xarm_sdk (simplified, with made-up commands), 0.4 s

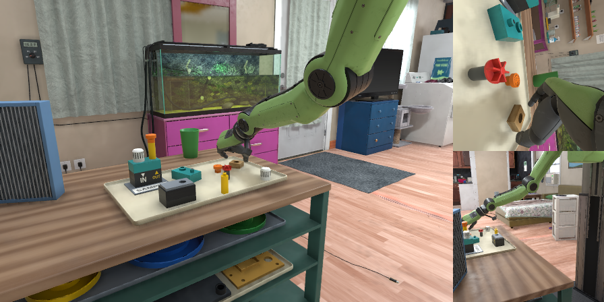R 622 -430 37, 27 -63 -73, 94 35 4, 37, tips 15 11 124, 15 82 126, 6 43 74, -10 40 66. Base. Camera -20 213 302, 70 -66 -26, -69 -73 -1
arm.set_servo_cartesian([621.6, -430.2, 36.8, 176.8, 42.8, 108.3])
arm.set_gripper_position(328)
arm.move_thumb(14.7, 10.9, 124.3)
arm.move_index(14.7, 82.4, 125.7)
arm.move_middle(6.2, 43.5, 74.0)
arm.move_ring(-10.2, 39.9, 66.1)
base.move(0.0, 0.0, 0.0)

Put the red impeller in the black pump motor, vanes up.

arm.set_servo_cartesian([583.9, -372.3, 81.4, 176.4, 36.7, 106.2])
arm.set_gripper_position(331)
arm.move_thumb(14.7, 10.3, 124.3)
arm.move_index(14.7, 82.6, 125.7)
arm.move_middle(5.7, 44.0, 73.5)
arm.move_ring(-10.2, 40.1, 65.8)
